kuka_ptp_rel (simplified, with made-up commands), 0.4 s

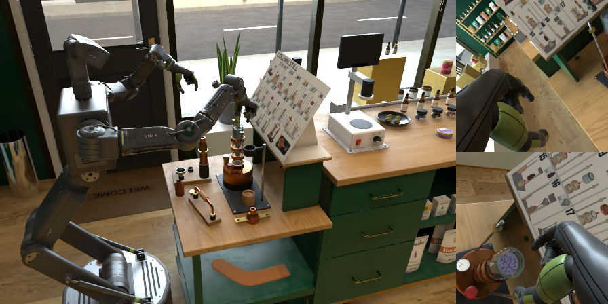R joints 84 2 -50 51 56 -83 1, 642 5 326, -6 -7 -100, 79 61 -9, 41, tips 15 8 124, 15 85 125, 6 44 74, -10 41 65, -22 40 59. L joints 53 59 -15 120 65 -95 27, 470 306 383, 18 -3 -98, -97 17 -18, 31, tips 15 -15 124, 15 -78 125, 6 -43 74, -10 -40 66, -21 -39 59. Torso joints 400. Base. Camera 159 -1460 1074, 24 83 -50, 96 -28 -1

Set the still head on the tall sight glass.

R: PTP_REL {A1 3.97, A2 4.00, A3 1.42, A4 -0.42, A5 -2.69, A6 -3.29, A7 6.38}
R: GRIP(40.6)
R: SET_ring({ring_x 0.0, ring_y -0.9, ring_z 0.9})
R: SET_little({little_x 0.6, little_y -1.1, little_z 0.5})
L: PTP_REL {A1 0.11, A2 -0.07, A3 -0.09, A4 0.04, A5 -0.05, A6 -0.09, A7 0.07}
